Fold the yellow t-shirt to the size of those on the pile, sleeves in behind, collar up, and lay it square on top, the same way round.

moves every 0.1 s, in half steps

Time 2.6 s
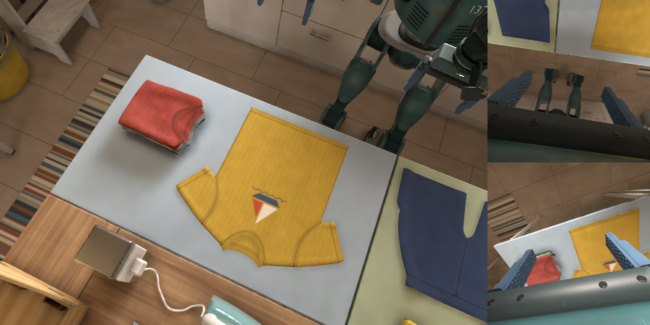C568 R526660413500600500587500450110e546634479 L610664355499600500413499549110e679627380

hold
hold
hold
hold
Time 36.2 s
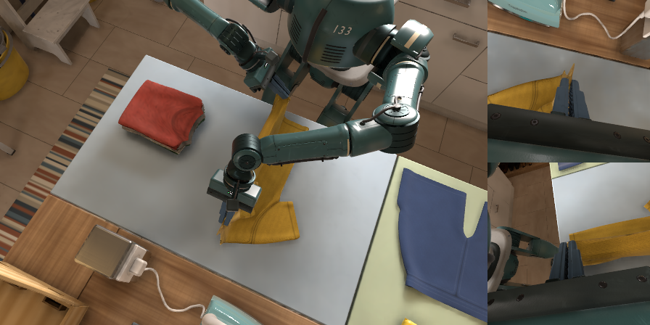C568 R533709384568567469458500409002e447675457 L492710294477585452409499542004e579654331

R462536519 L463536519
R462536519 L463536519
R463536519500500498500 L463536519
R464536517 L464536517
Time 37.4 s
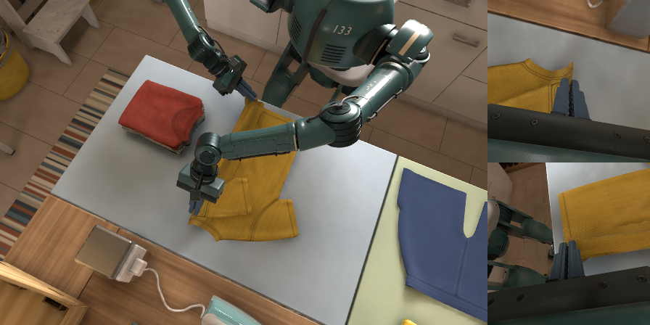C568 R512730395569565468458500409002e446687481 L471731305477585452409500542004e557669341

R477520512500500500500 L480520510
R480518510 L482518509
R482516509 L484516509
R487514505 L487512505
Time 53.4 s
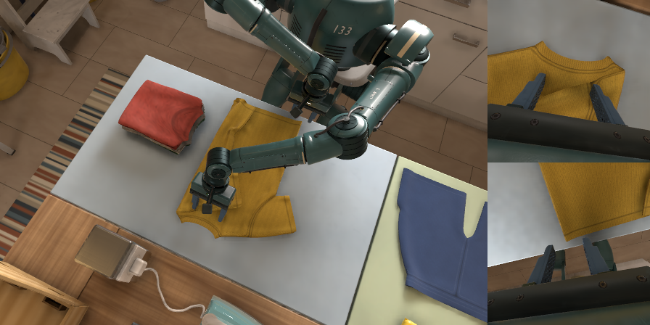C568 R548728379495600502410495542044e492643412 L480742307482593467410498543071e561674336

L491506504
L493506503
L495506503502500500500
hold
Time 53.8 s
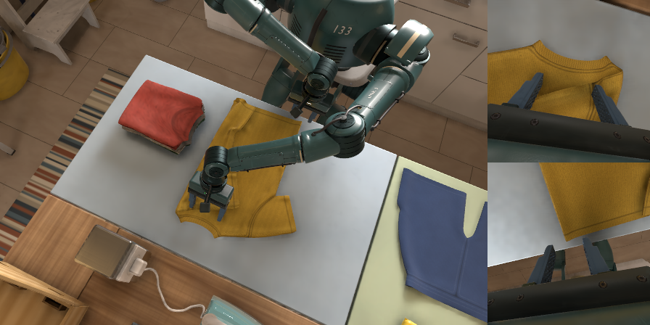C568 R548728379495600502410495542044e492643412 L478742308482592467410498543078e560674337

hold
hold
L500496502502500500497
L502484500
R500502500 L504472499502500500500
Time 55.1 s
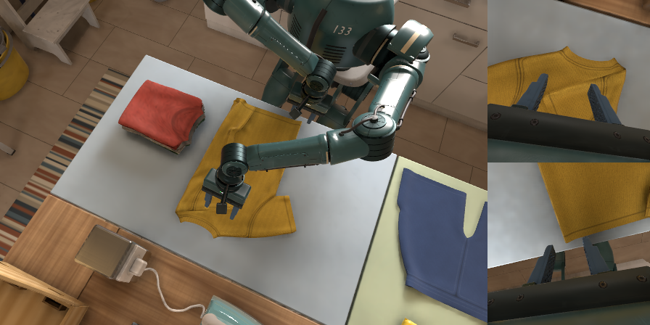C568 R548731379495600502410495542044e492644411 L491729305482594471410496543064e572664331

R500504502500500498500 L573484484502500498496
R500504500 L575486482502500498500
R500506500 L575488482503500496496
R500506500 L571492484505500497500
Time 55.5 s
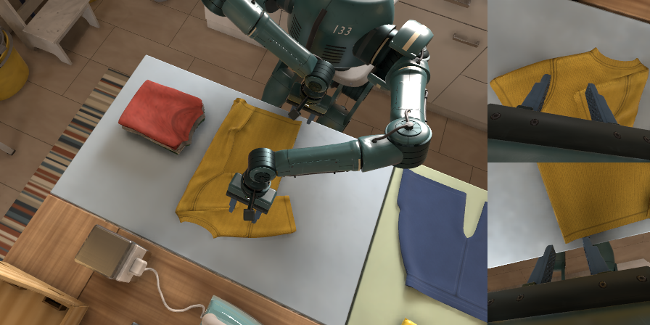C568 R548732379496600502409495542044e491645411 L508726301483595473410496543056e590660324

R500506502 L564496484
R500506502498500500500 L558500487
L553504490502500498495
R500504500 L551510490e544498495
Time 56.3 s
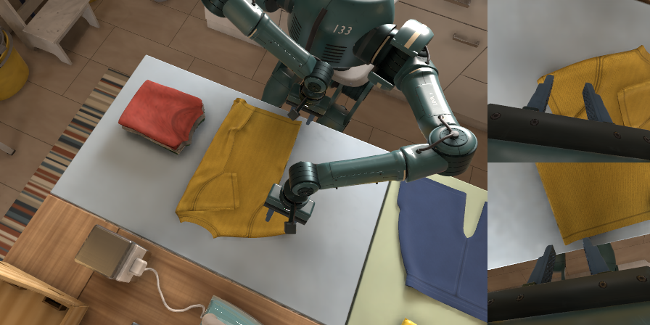C568 R548734380496600502410496542044e491645411 L529730297484596476410496543047e609660321

L542520492502500498497
R500504500 L538518493502500498500
L534516493502498498500
R500502500 L527514495502500498500
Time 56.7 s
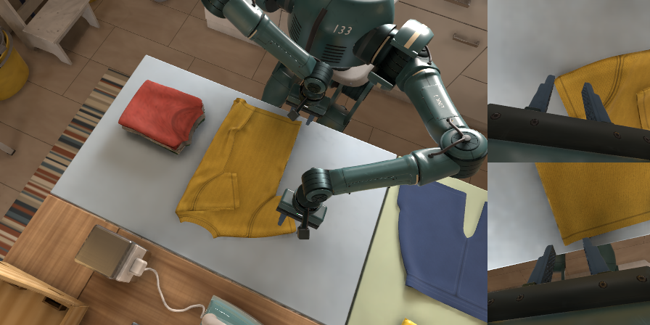C568 R548734380496600502409496542044e491645410 L537734295485596477409496542044e616663321

R500502500 L521510496502500498500
L513504498
L504502499500500500497
L500500500500500500497
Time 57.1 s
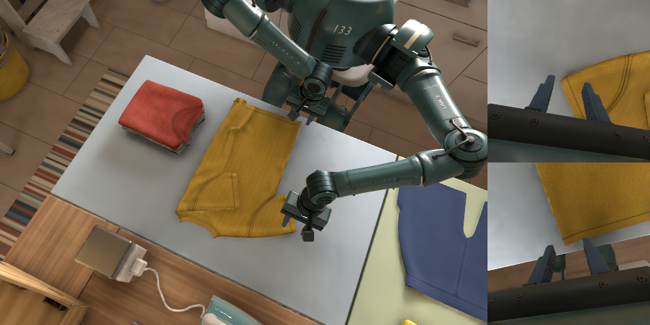C568 R548735380496600502409496542044e491645410 L539735295486596478410496543044e618663321

hold
hold
hold
hold
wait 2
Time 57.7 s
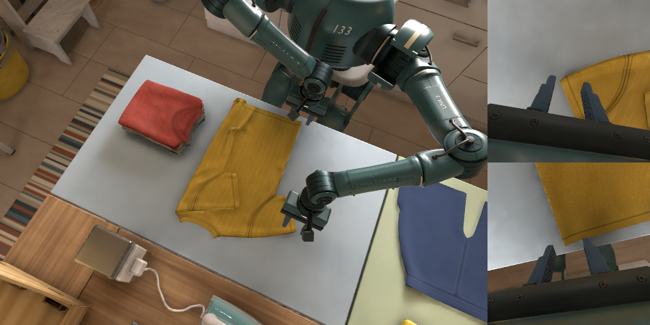C568 R548735380496600502409496542044e491645410 L539735295486596478410496542041e618663321

R500506500500500498495 L500506500
R500512500500500498493 L500512500
R500518502500500500500 L500518500500500500497
R500522502500500502497 L500518500500500500496
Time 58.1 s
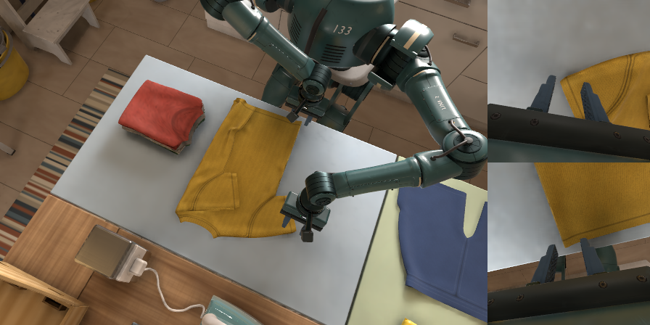C568 R548737380497600502409497542037e491646410 L539737295486596478410496542039e618664321

R500524500 L500520500
R500524498500500500497 L500522500
R500524500 L500524500
R500522500500500500497 L502520500500500500497
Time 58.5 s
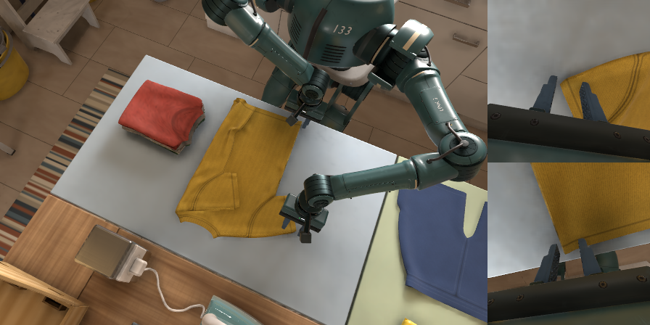C568 R548742380496600502409496542031e492649408 L539741295486596478410496543037e617666320

R500518500 L502516500
R500514500 L500512502
R500508500 L500508500
L500504500500500500495
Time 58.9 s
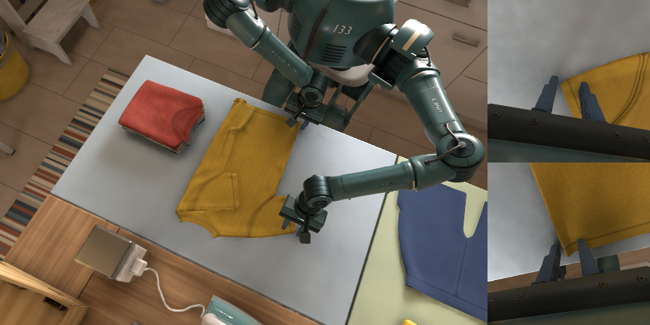C568 R548744380496600502409496542028e493650407 L539743295486596478410496542034e617667320

L498504500
R500508500500500498495 L498504502500500498495
R498508502 L495504503
R495508503500500500490 L496506501500500500495
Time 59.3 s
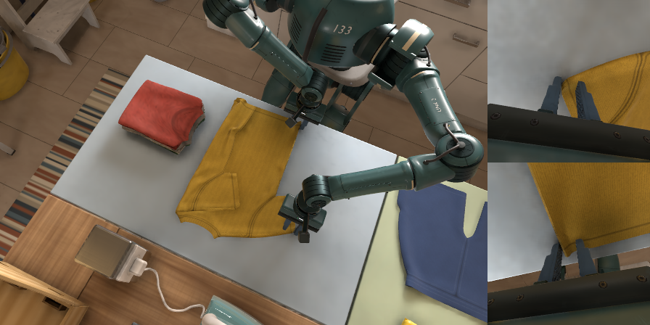C568 R547744380497600502410496542023e493650407 L538743296486596478410497542024e616667320

R495508503 L496506501
R495508503500500498495 L496506501500500500495
R493508503500500498500 L493506503
R493508503500500500493 L495506503500500498493
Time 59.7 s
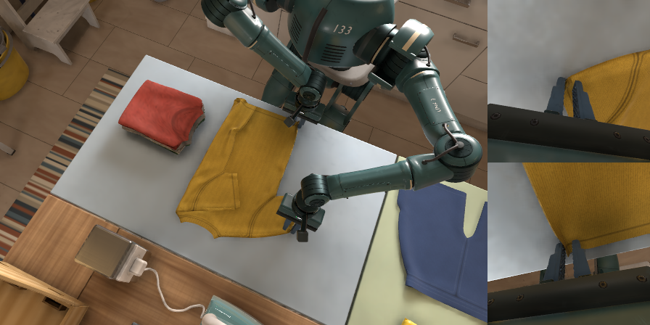C568 R547744380497600502410496542013e492650408 L537743296485596478410496542014e615667320

R491508504500500500494 L493506503500500498493e485492501
R493508503 L494506501e487492502
R493508503500500500495 L496506501502500500495
hold
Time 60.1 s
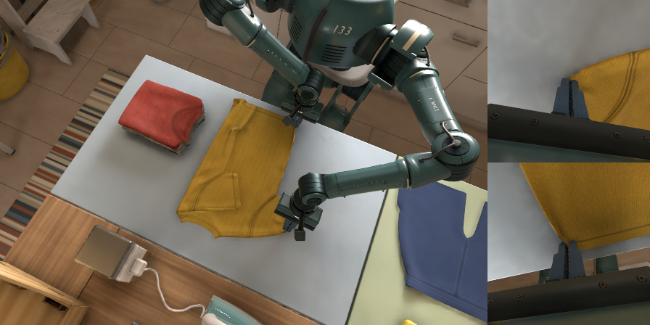C568 R545744381497600501410497543003e491649409 L536743297485596478410496542002e614666320

R498508502
L500506500500500498500
hold
hold
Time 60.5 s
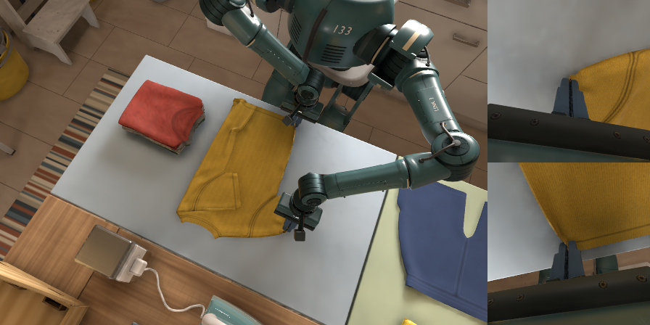C568 R545744381497600501410497543002e491649409 L536743297486596478409496542002e613666320

R500502500500500498500 L500494500498500498500
R502496500499500496500 L500482500
R502494500497500493500 L496470501496500497500
R502492500496500491500 L493464503495500497500
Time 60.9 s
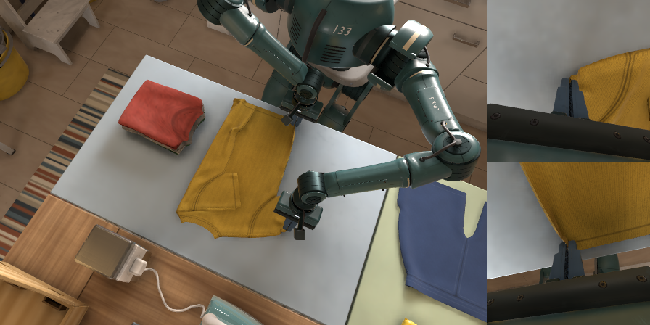C568 R546743381499600500410499543002e489649409 L536740297487596477409498542002e613664320

R500492500496500491500 L491462504495500497500
R498492500496500491500 L489460504495500495500
R500490500496500489500 L487456505495498495500
R498490502495500487500 L482456509493498494500
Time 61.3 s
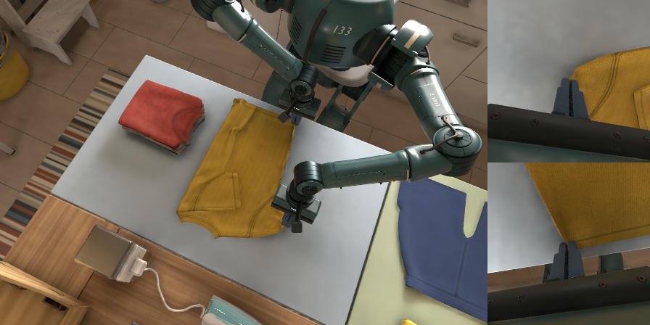C568 R546741381506600497410507542002e485649412 L534731298490596473409502542002e611660321

R497490504495500487500 L475454511493498494500
R495490503495500487500 L469456514493500493500
R496490501493500486500 L464456515493500493500
R493490503493500486500 L460460518493498494500
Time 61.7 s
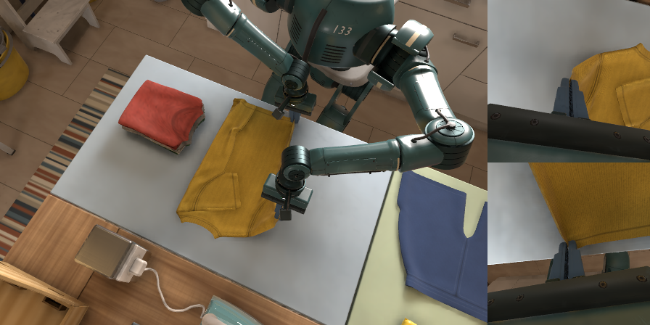C568 R545739381516598492411518542002e478650417 L527722301495595468409509541002e603655324

R493490505495500485500 L455464522491498494500
R493490505493500484500 L451468523491500494500e438474522
R491490506493500484500e467504532 L446474524491500492500
R489492506493500484500 L444478525491498492500
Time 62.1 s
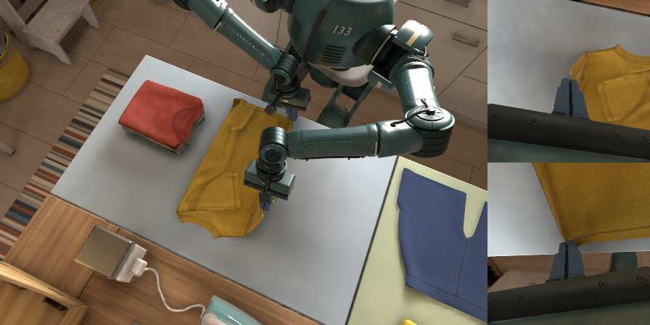C568 R543737382527596487413529540002e471651423 L517715305499593462409515539002e591650328

R489492506493500484500 L440488527491498494500
R487494505493500484500 L440496527491500494500
R487496505493500484500 L440502527491500494500
R487498505493500484500 L439506529491498494500
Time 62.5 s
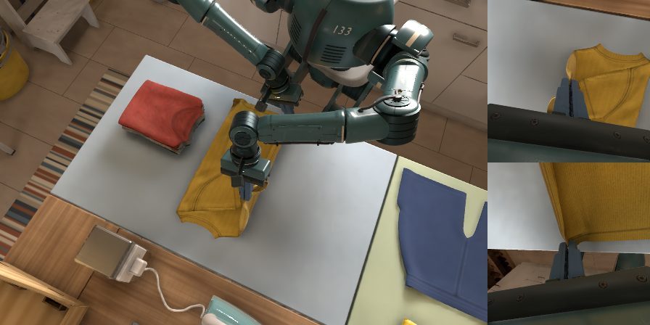C568 R540736384537591483417541539002e463654430 L504713311504590457410522537002e576650334

R486500507493500484500 L443516527491498492500
R486502507493500484500 L446522526491500492500
R489502506493500484500 L451528523491500494500
R489504506493500486500 L453530521491500496500
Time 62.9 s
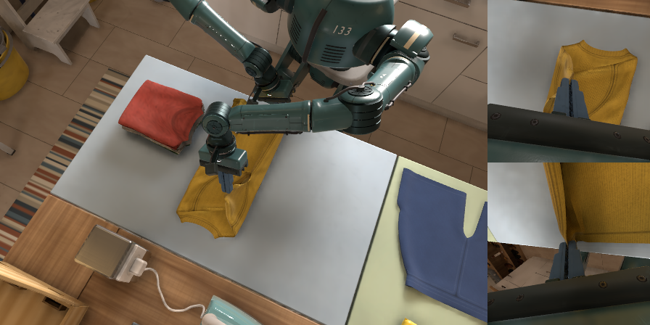C568 R538736385547585478423552536002e456660438 L493717317509587451411529535002e561655342

R489504506495500487500 L460534518493500494500
R489506506495500487500 L464536517493498494500
R491506504495500487500 L469538514493498494500
R491506504495500487500 L473540513493500494500
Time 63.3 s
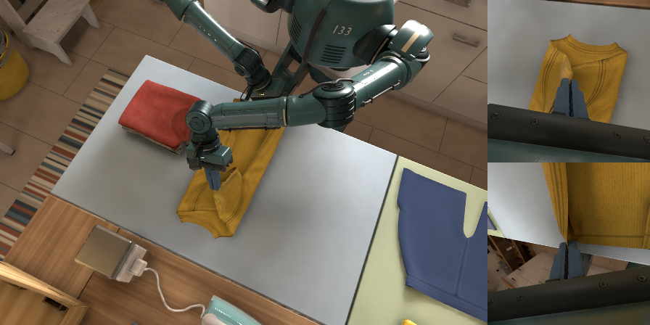C568 R535737386555579474428561534002e451667445 L485725320513584447412534532002e551663349

R493506503494500489500 L478538510493500496500
R493508503496500489500 L482536509495500497500e476542518
R496508501496500491500 L487534505495500497500
R496506501496500491500 L489532504495500497500
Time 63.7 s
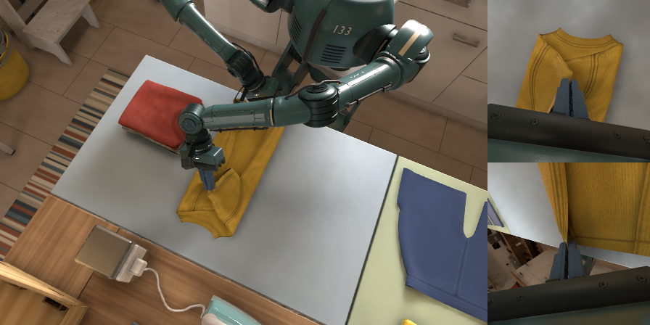C568 R534739387561574472433567531002e449673450 L481733322516581444413538530002e545671354

R496504501497500493500 L493526503496500497500
R498504502497500493500 L495520503496500497500
L498512502
hold
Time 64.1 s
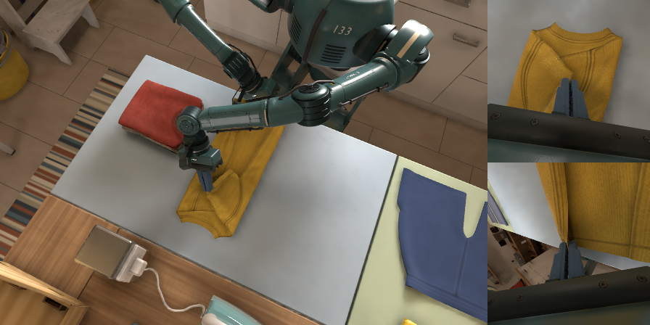C568 R533740387564571470436571530002e448676453 L480737323517579441413540529002e543675357

R500500500 L500500500
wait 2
R498500502 L498502500
R493502503502500502500 L496504501
R491502506 L493504503
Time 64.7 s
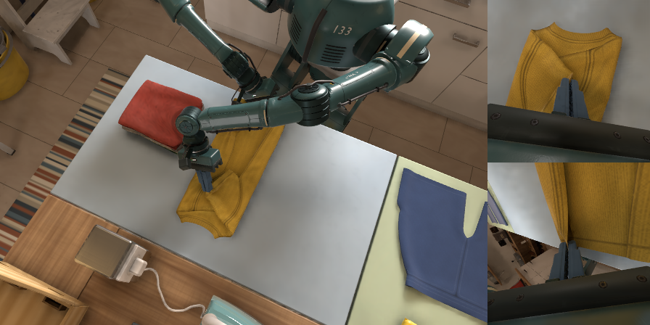C568 R533740388564571470435570530002e448676454 L479737323517579442413540529002e543676357

R489502506502500502500 L491504504500500502500
R489502506 L491504504e497514504
R489502506500500502500 L491504504500500502500e498518502
R491502504502500502500 L493504503e497514504
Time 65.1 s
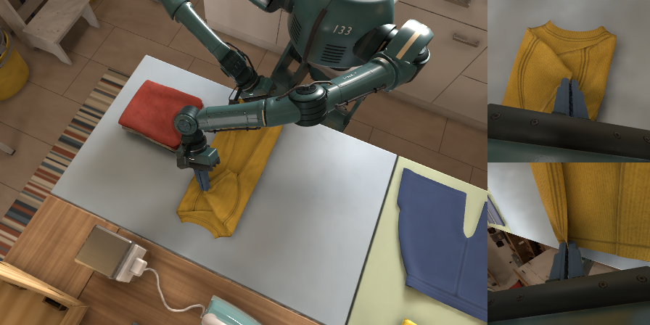C568 R530740389563572471434569531002e447676456 L477738323516579441413539529002e542678358

R493502505502500502500 L493504503e498510502
Re500496502 L496502501498500502500
hold
hold
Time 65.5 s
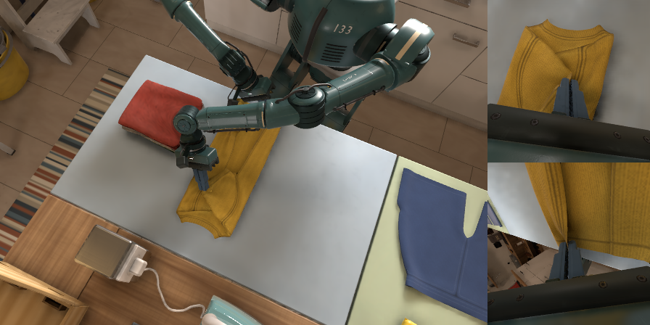C568 R530741390562573471434568531002e447675456 L477739324515579441412539529002e542681358

hold
hold
hold
hold
hold
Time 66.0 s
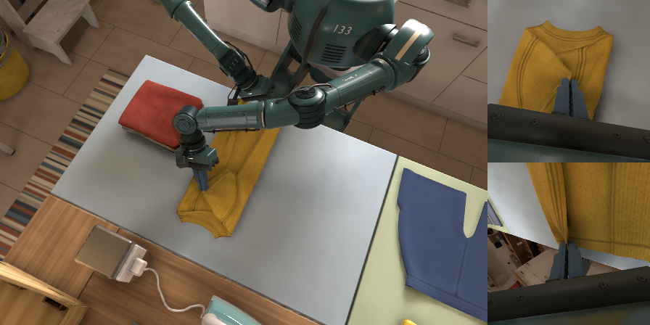C568 R529740389562573471434568531002e447675456 L477739324515579441412539529002e542681358

R504496499500500500512 L506498499500500500512
R507492497500500500520 L511494498500500500520e509482487
R509492496 L511494496
R507492497500500500511 L507494497502500500509
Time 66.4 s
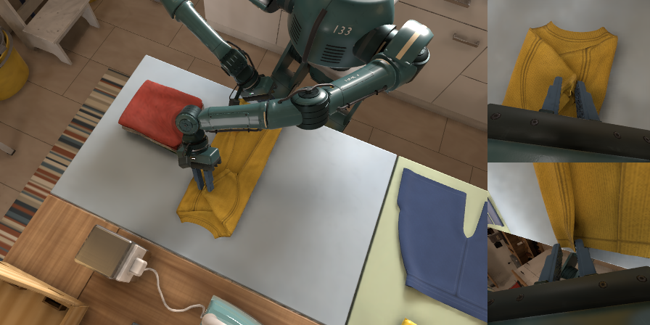C568 R531739389562573471434568531026e447675455 L478738323515579441412539529026e543678356

R496488501499498504500 L497488504504500503500
R484484507499496506504 L490480510505498507504
R475478511500496508500 L482474519506496509500
R469476512500494510504 L478468520506496511504
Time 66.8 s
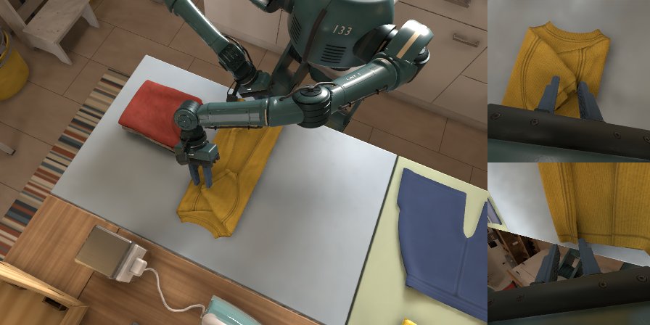C568 R527735390559576473430565529034e447672458 L476733326512582444410533529033e543676356

R467472512500494510500 L480466516506496511500
R469472510498494510500 L487468512508496512500
R468470506496488511500 L495470505509488514500
R463468501493480513500 L502470498513480517500
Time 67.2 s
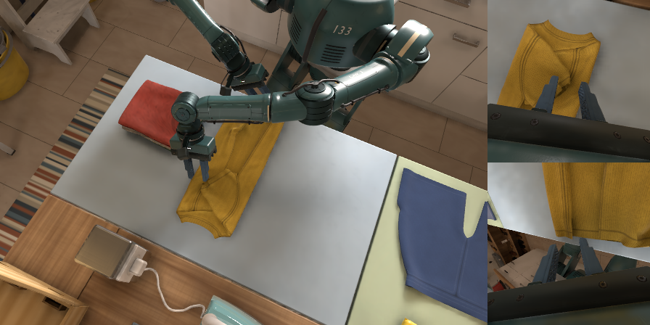C568 R520729392554580475423559522034e447669464 L474727328507586450406522524034e544672356

R459464492493476515500 L510470492515476517500
R454462485493476515503 L515468489517476518503
R451460478493476515500 L517470485517476518500
R446458475491476514500 L520470484517474518500
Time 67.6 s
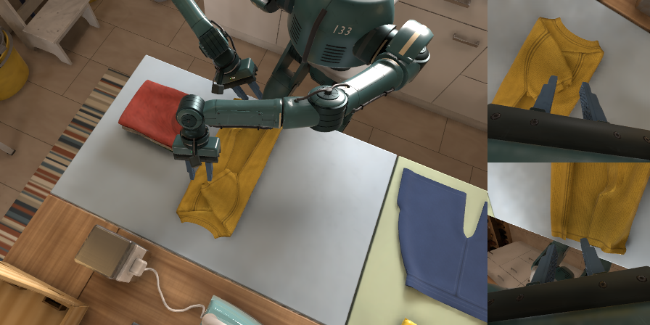C568 R510721389549585480414551505037e447667466 L477720325503592461401507509037e549668350

R447456471491476514500e506478489 L522470482516474520500
R447458469493476515500 L522470482514476519500
R447458467493476517500 L524472480515476517500
R449462469491476516503 L522476482517476518503
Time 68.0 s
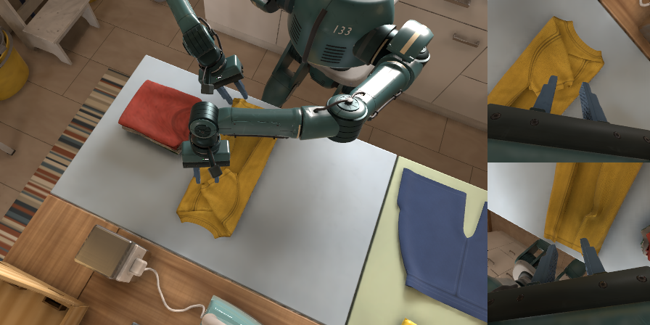C568 R499711383543589483410541486037e448663463 L482714321496596472401494490037e557664342

R455466472491476514500 L520478484517476518500
R460470474491476514500 L517480485515476517500
R468476477491476516500 L515484489515476517500
R475480485493478515500 L512488492515478517500
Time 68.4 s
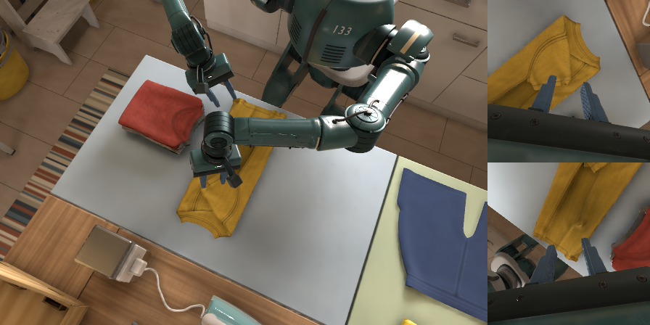C568 R491705378536592484410529468040e450661458 L485710319487598482406483472040e565663335

R486490491496486509500 L505492495510486512500
hold
hold
hold
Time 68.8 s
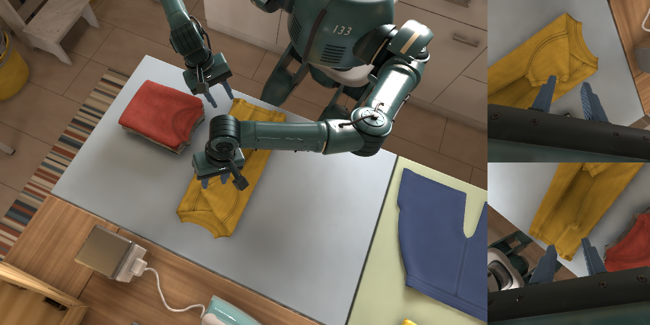C568 R489705377534593484411527463040e450660457 L485709318485598484408480468040e568663333

B501499501
B503496506
B507489516
B512481527
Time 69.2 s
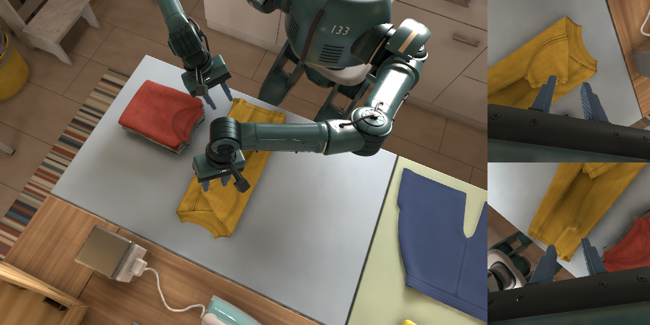C568 R488705375534593485412527461040e447660455 L486709316485597484409480465040e568663333

B516475537
B519471544
B521469548
B522468548
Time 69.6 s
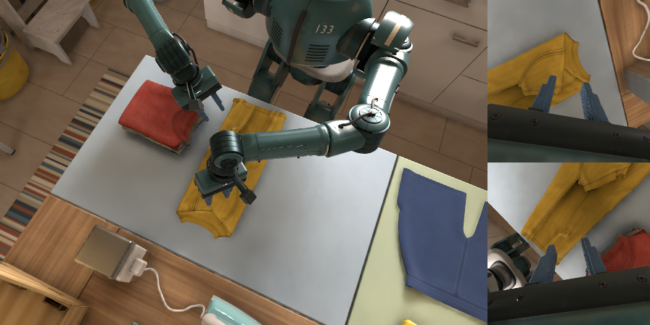C568 R483705366536593490418527450040e433660441 L488709307487597482414480453040e567663335

B520470545
B517474540
L502500500 B514479532
R502498500 B509486521
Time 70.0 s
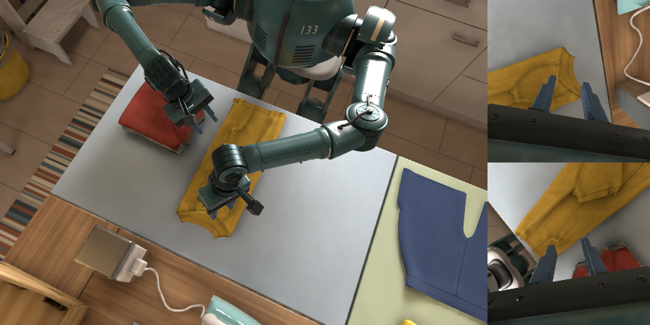C568 R479705358537593494424527441040e421660425 L491710300489598481419480444040e567663336

B504494509
hold
hold
hold
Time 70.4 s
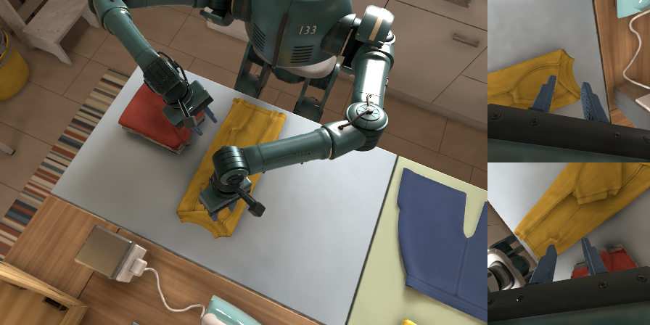C568 R479704357537593494424527441040e419660423 L491710299490598480420480444040e567663336

hold
R495504487498494500500 L500504498505494503500
R489508471496490501500 L503508496513490507500
R484512460494488501500 L504512493515488507500
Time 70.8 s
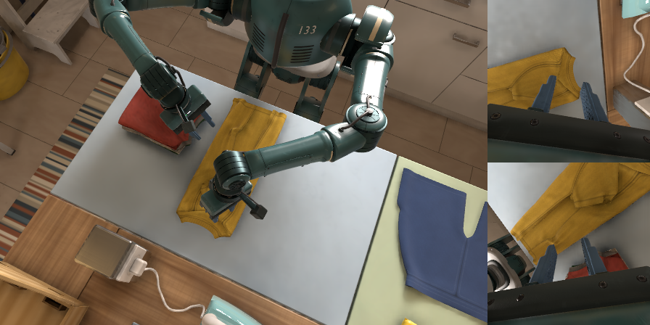C568 R478706353537593494427525437040e420661421 L492711299488598486423481439040e567664336

R481512453494488501500 L504514493515486505500
R478514449494488501500 L504516493515486505500
R477516442494488501497 L504518493515488507500
R474516438494488501500 L506518491515488507500
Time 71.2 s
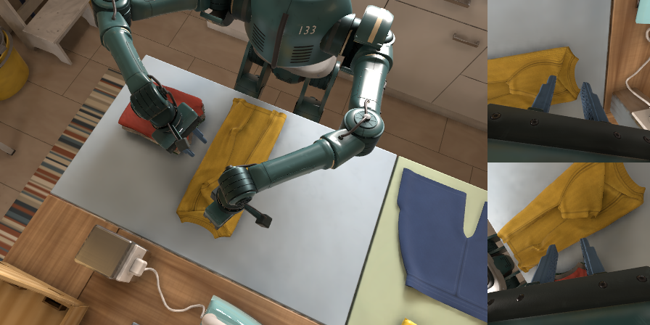C568 R472709342537593494433522429037e423664415 L492714297484599495430485430040e566668335

R472518435494488501500 L504516491515486507500
R474520436492488500500 L504520493515486507500
R474520436492488500500 L504520493515488507500
R476520438494488501500 L504520493515488507500
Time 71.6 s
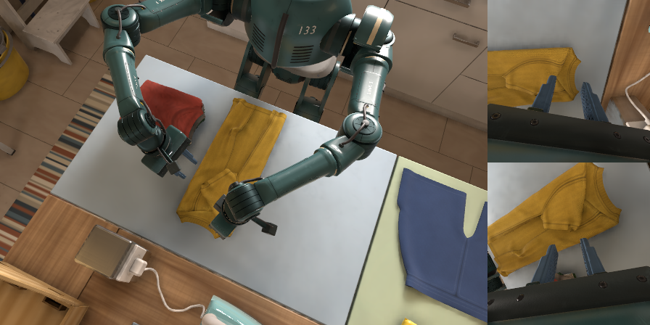C568 R467713328538592493440519422037e428668406 L493718295479598504438490422040e567672334

R477520440493488503500 L503520495515486507500
R480522445493488503500 L503520496515486507500
R481522451494488501500 L503520496513488507500
R486524460494488501500 L500520498511490504500
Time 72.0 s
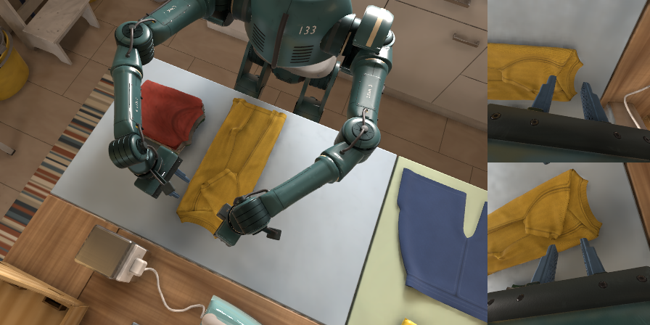C568 R462717318538592493447515416037e437672397 L494722295474596512446496416040e567675334

R490524467494488501500 L498522500510492500500
R495526473493490503500 L496524501508494500500
R496530479495492503500 L498524502506494499500
R500536482497494504500 L498526502506494499500
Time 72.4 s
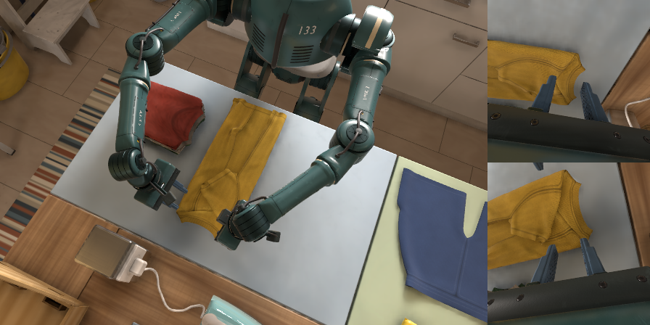C568 R461723312537593492453511412037e443675392 L493727295473595516450501413040e565679334

R500538482497494504500 L496526501506494499500
R501540484497494504500 L496524501506494499500
R501536486498494502500 L498520502506492499500
R500530490500494502500 L498516502506492499500
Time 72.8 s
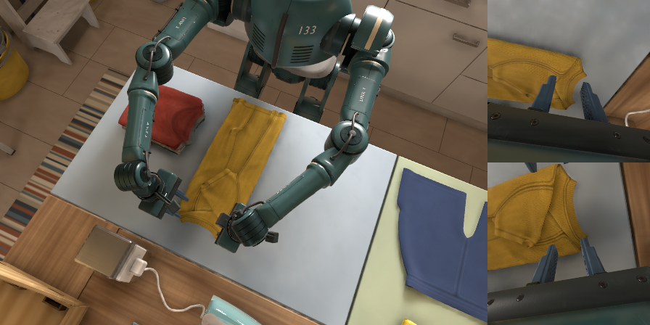C568 R461731309536593493457509410037e448680388 L493732295473594519455505411040e563682335

R500522492499494504500 L498512502506494499500
R501512496 L500508502
R500504498
L500500500
